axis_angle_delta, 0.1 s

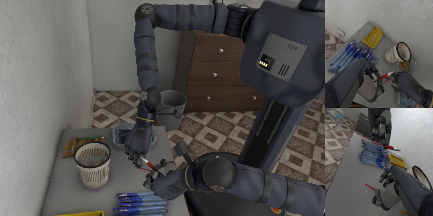R 523 -120 653, 0 0 -100, 77 64 0, 11, tips 17 28 106, 18 66 108, 6 43 74, -10 40 66, -21 39 59. L 546 -22 729, -24 -87 -43, -83 -5 56, 0, tips 18 -34 107, 19 -55 108, 6 -44 64, -10 -42 58, -21 -41 52. Camera 827 316 1263, -52 -63 -58, -81 58 10

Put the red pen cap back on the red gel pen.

right position: 0.0 0.1 -1.4; rotation: -0.03 0.15 0.99 0.5; thumb: 0.0 0.0 -0.1; index: 0.0 0.0 0.0; middle: 0.0 0.1 0.0; ring: 0.0 0.0 0.0; little: 0.0 0.0 0.0
left position: 0.0 0.0 0.0; gripper: 0.0; thumb: 0.0 -0.5 -0.2; index: 0.1 0.5 -0.3; middle: 0.0 0.0 0.0; ring: 0.0 0.0 0.0; little: 0.0 0.0 0.0
